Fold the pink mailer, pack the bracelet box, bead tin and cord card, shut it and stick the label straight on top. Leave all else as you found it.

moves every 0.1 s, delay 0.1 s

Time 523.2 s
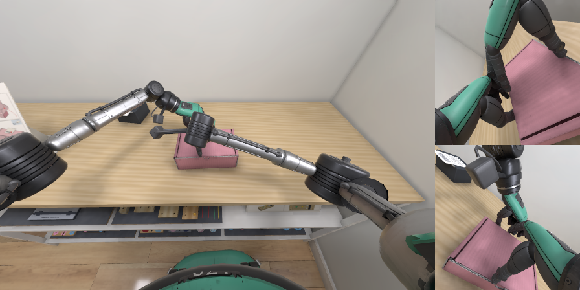C548 R479596342499598519492481598096t515488623i521605624m504606625r487607621l472605602e563576291 L474604366513598515401514491017t515475624i515431626m506457574r490460566l478461560e407555286 E496543

R500498491502499501500t500505501i500491501m500494500r500494500l501496502
R501496483505499501500t500511501m500489500r500488500l501492504
R501496478506500501500t500508501i500493501m500488500r500487500l501492504
R501496479506500501500t500506500i500494500m500495500r500494500l500495503
R501497484506500500500t500503500i500498500m501500500r500496500l500496502e506500498
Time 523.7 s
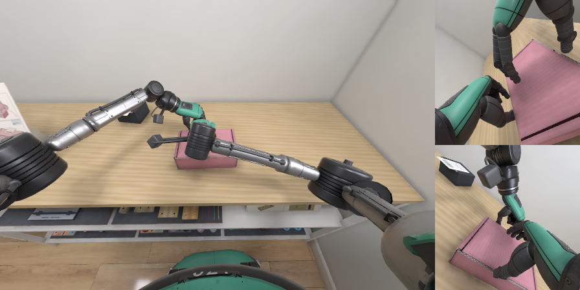C548 R479595336497597525492475596083t515497624i521596625m504595625r487595621l473597606e565577289 L475604366513598515401514491017t515475624i515431626m506457574r490460566l478461560e407555286 E496543

R501498491507500500500t500507501i500497500m500499500 L500500500
R500499500508500501500t500503500i500498500m500498500l500501500
R500501506509500501500t500506500i500496500l500499500
R500501510508500501500t500513500i500493500m500497500
R500500511508500500500t500499500i500501500m500499500
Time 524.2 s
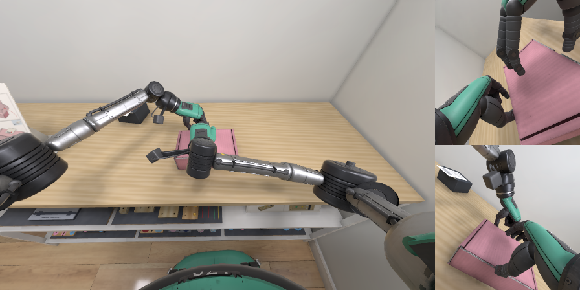C548 R479595335496592538492462592072t515504625i521591625m504593625r487592621l473593608e567578288 L475605366513598515401514491017t515475624i515431626m506457574r490460566l478461560e407555286 E496543

R499499512507500500500i500502500m500499500
R499499513506500501500
R500499509
R501500504502500500500
Rt500499500
